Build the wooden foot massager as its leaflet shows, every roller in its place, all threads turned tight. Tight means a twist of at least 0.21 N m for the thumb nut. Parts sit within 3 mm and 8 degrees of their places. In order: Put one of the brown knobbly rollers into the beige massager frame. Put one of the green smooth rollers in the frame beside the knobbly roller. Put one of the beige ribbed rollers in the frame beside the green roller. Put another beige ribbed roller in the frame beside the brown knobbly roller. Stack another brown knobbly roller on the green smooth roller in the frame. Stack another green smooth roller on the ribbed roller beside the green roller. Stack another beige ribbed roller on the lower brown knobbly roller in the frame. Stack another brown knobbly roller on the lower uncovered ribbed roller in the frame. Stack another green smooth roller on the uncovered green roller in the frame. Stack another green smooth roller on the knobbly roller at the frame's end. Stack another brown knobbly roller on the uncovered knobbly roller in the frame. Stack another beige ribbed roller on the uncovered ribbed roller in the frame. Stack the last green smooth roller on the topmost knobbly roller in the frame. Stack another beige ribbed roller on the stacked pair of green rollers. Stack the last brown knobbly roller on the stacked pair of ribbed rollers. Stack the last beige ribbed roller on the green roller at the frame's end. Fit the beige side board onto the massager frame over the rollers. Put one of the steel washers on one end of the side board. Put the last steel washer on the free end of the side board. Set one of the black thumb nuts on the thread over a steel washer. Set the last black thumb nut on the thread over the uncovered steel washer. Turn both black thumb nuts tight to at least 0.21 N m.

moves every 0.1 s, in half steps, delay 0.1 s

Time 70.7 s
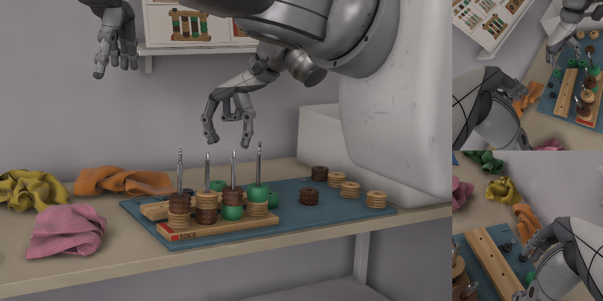C514 R504581585500600500415500552055t513515634i526586635m506587635r489544570e610507584 L454538536500600500480500402104t509510633i525388635m506387635r489387631e425476427

R553558569e543534499
R553562569e540530498
R553564569e533530497
R547560560e526532495
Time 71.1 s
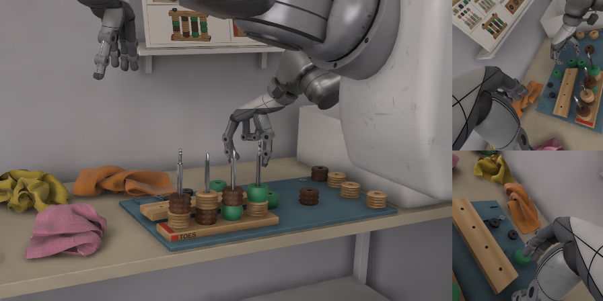C514 R514594599500600500415500553055t513515634i526586636m506587635r489543571e620513585 L454538536500600500480500402104t509510633i525388635m506387635r489387631e425476427

R537554545e517528495
R524540527
R511518511
hold
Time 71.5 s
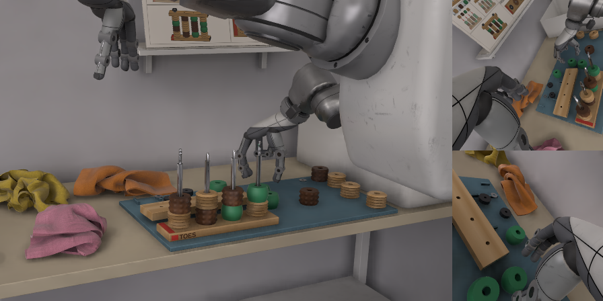C514 R521604608500600500415500553055t513515634i526586636m506587635r489543571e624519584 L455538536500600500480500402104t509510633i525388635m506387635r489387631e425476427

hold
hold
hold
R502518499t500502500i500498500m500498500
R502536499t501505500i500495500m500495500
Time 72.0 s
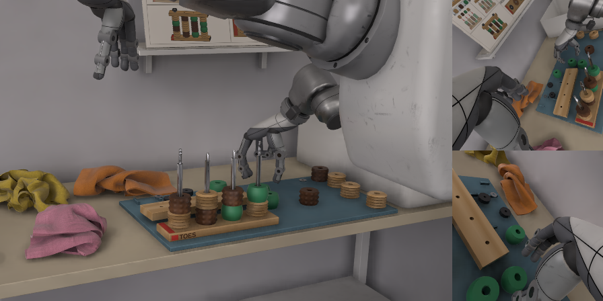C514 R521604608500600500415500553055t513515634i526586636m506587635r489543571e624519584 L454538536500600500480500402104t509510633i525388635m506387635r489387631e425476427

R501540497t501508500i500491500m500492500
R501530497t502510500i500490500m500490500
R504516498t502510500i500495500
Rt500499500i500495500m500495500
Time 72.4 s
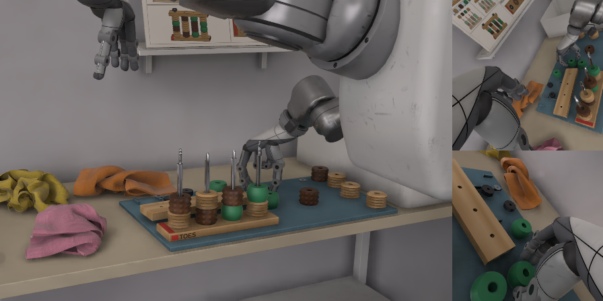C514 R521611608500600500415500553039t514523634i526577636m506578635r489543571e623525583 L454538536500600500480500402104t509510633i525388635m506387635r489387631e425476427

Rt500502499i499497499m500498499
Rt500508498i499495499m500496498r500500498
Rt501517497i499494499m500495498r500500497
R501492497t501516496i499493498m500494498r500500497
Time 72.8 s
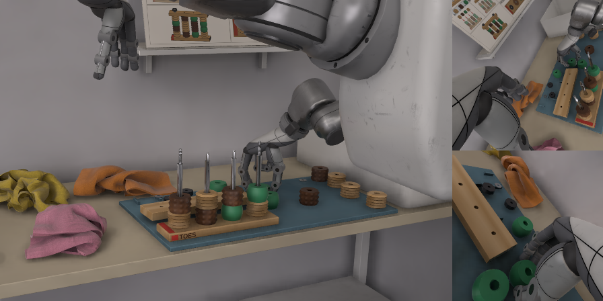C514 R521612608500600500415500553035t514523634i526574635m506576635r489543571e623526582 L454538536500600500480500402104t509510633i525388635m506387635r489387631e425476427

R501462491500504500500t501516497i499492498m500492498r500500497
R499430483500510500500t501516497i499491498r500500497
R498412464500518500500t501515497r500500497e508458508
R497410442500526500500t501516496r500500497e500462506
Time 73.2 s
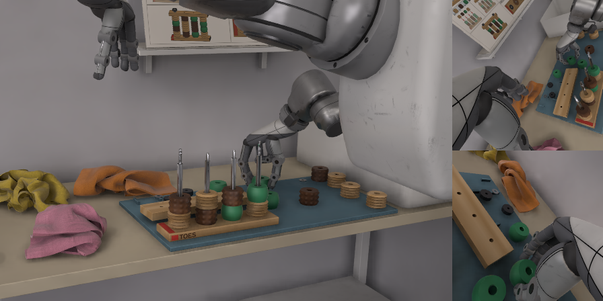C514 R520605606500600500417500556034t514525634i526574635m506575635r489543567e625522583 L454538536500600500480500402104t509510633i525388635m506387635r489387631e425476427

R496412434500530500500t501516496r500501497e493466505
R495412431500530500500t501516496r500501497e483464505
R495416431500530500500t501516496
R492414430499530498500t501516496r500501498
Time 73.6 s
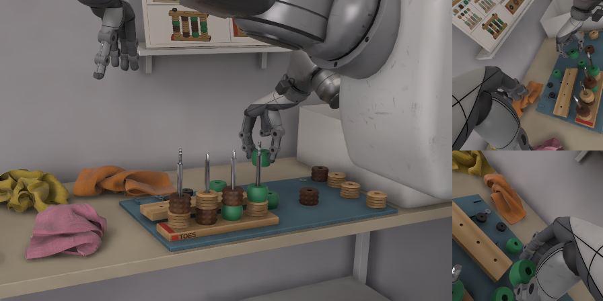C514 R519587594499600500430499571034t514525634i526574635m506575635r489544563e625515584 L455538536500600500480500402104t509510633i525388635m506387635r489387631e425476427

R493418427499530498500t501516496
R493424427499528498500t501516496r500502499e446464501
R495452432499522498500t501516496e450474499
R497478442499516498500t501516496
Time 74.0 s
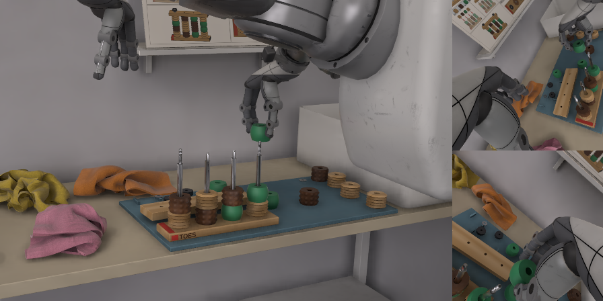C514 R518570580499600500446499584034t514525634i526574635m506575635r489546561e617508585 L454538536500600500480500402104t509510633i525388635m506387635r489387631e425476427

R500496465t501516496
Rt501516496
Rt501516496
Rt501516496
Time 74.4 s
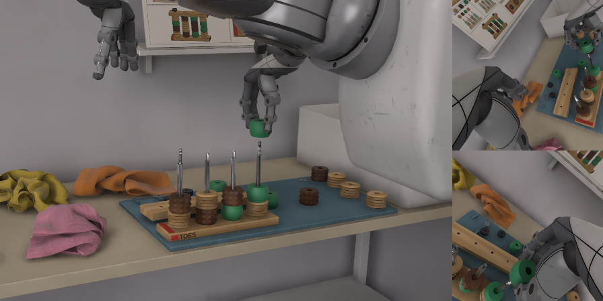C514 R517568572500600500452500588033t514525634i526574635m506575635r489547561e612507585 L454538536500600500480500402104t509510633i525388635m506387635r489387631e425476427

R501502497t500516497
R501516497t500516497
R503532497t500516496
R504538498t500516496
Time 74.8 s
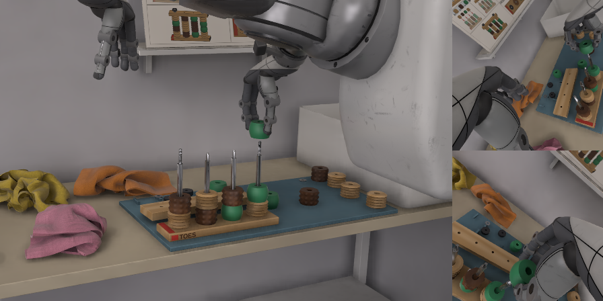C514 R517569572500600500452500588034t514525634i526574635m506575635r489547561e611507585 L454538536500600500480500402104t509510633i525388635m506387635r489387631e425476427

R504536498t500516496
R504528498t500516496
R504528498t500516496e495514498
R502542499t500516496
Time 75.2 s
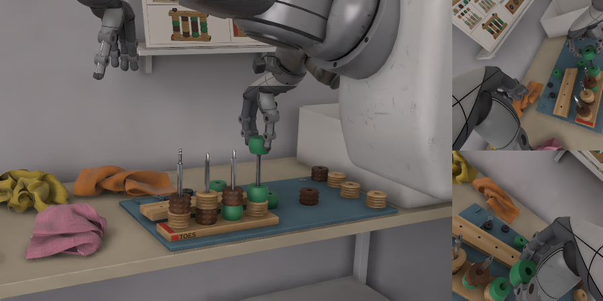C514 R517577572500600500452500588034t514525634i526574635m506575635r489547561e611513584 L454538536500600500480500402104t509510633i525388635m506387635r489387631e425476427

R501558497t500516496
R504566498t500516496
R504558500t500516496
R504538498t500516496
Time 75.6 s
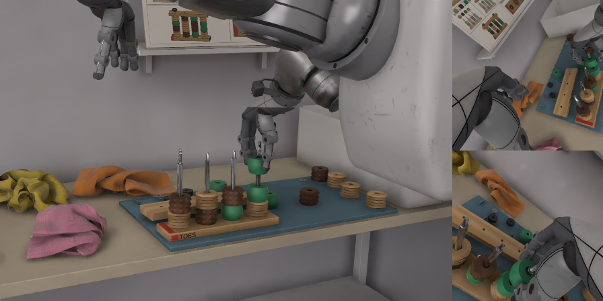C514 R517588572500600500452500588033t514525634i526574635m506575635r489547561e611520583 L454538536500600500480500402104t509510633i525388635m506387635r489387631e425476427

Rt500516496
Rt500516496
Rt500516496
Rt500516496
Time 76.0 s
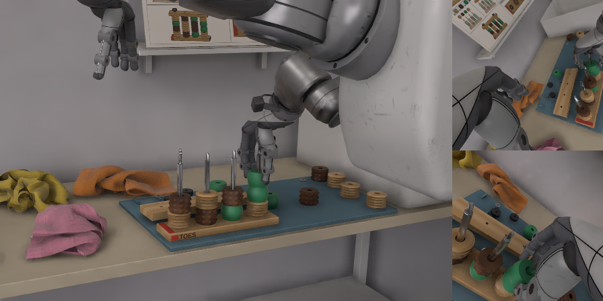C514 R517593572500600500452500588033t514525634i526574635m506575635r489547561e611524582 L454538536500600500480500402104t509510633i525388635m506387635r489387631e425476427

Rt500516496
Rt500508499i499496499m500496499
R502500499t500500501i500499500m500499500
R503480501t500499500i500501500m500501500e497480503
R505442507e501454508
R511420521t500500499i500501500m500501500
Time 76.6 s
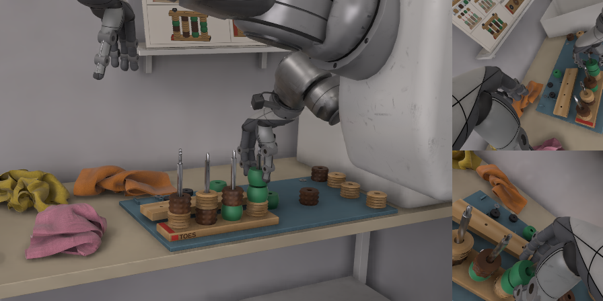C514 R517590572500600500452500588037t514523634i526575636m506576636r489547561e611523583 L454538536500600500480500402104t509510633i525388635m506387635r489387631e425476427

R518428542i500501500m500502500
R522474558t500497500i500506500m500505500r500499501
R522534562500502500500t499493500i500510500m500508500r500498505
R522578562t499493500i500509500m500507500r500499506e526542495
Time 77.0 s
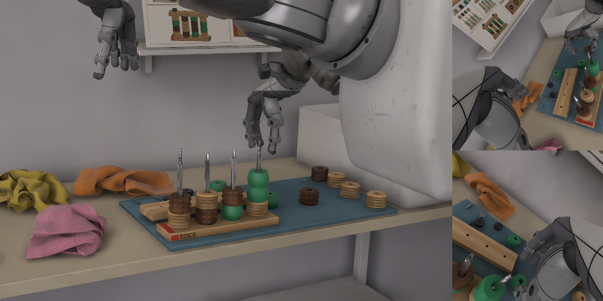C514 R520581581500600500452500588043t514521634i526579636m506580635r489546561e616513584 L455538536500600500480500402104t509510633i525388635m506387635r489387631e425476427

R521594561r500499506e521548493
R519588551r500499505e518546492
R517576536r500499504e509544492
R511552521r500499503
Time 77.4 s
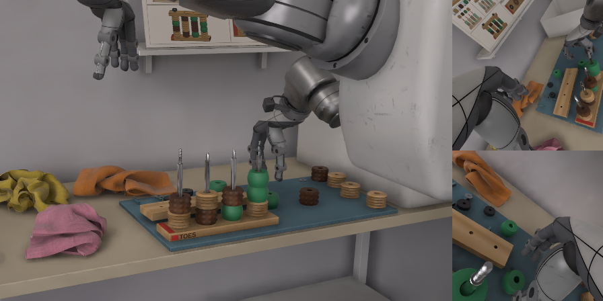C514 R524599593500600500453500588054t513515634i526586636m506586636r489544569e621522583 L454538536500600500480500402104t509510633i525388635m506387635r489387631e425476427

R506526508
hold
hold
hold
R502516499t501504501i500496500m500496500
